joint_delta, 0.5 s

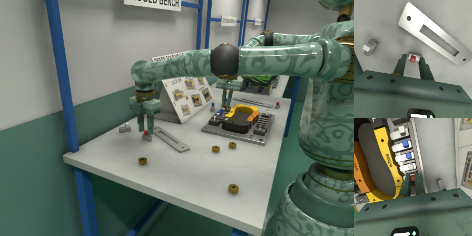R joints 106 28 -108 104 -105 69 -36, 479 -53 58, 0 26 -97, 100 0 0, 12. L joints 101 25 -117 36 -94 89 -116, 665 337 39, -1 0 -100, -99 15 1, 33. Torso joints 254. Base. Camera 198 1003 409, 42 -83 -37, -89 -46 3

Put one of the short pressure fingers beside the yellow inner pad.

R490497496493494491501488 L491497502492501493499500
